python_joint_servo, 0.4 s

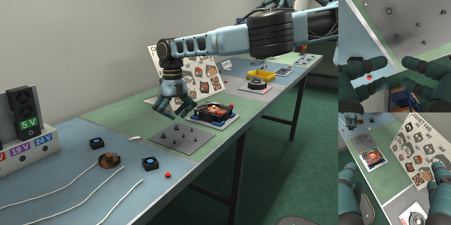R joints 48 75 -23 135 97 -62 89, 433 -145 387, 50 63 -60, 82 -56 9, 112, tips 19 -66 131, 19 66 131, -19 66 131, -19 -66 131. L joints 77 64 -90 77 -94 85 -104, 481 442 100, -12 6 -99, -47 -88 1, 17, tips 19 17 109, 19 -17 109, -19 -17 109, -19 17 109. Torso joints 782. Base. Camera 25 1089 462, 55 -74 -39, -80 -60 0
right.servo_j([0.843, 1.310, -0.406, 2.363, 1.693, -1.085, 1.556])
right.gripper.move(0.112)
right.move_thumb(0.019, -0.066, 0.131)
right.move_index(0.019, 0.066, 0.131)
right.move_middle(-0.019, 0.066, 0.131)
right.move_ring(-0.019, -0.066, 0.131)
left.servo_j([1.348, 1.121, -1.575, 1.349, -1.649, 1.481, -1.823])
left.gripper.move(0.017)
left.move_thumb(0.019, 0.017, 0.109)
left.move_index(0.019, -0.017, 0.109)
left.move_middle(-0.019, -0.017, 0.109)
left.move_ring(-0.019, 0.017, 0.109)
torso.move(0.782)
base.move(0.000, 0.000, 0.000)

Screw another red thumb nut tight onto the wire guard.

left.servo_j([1.297, 1.211, -1.522, 1.242, -1.537, 1.474, -1.175])
left.move_ring(-0.019, 0.017, 0.108)
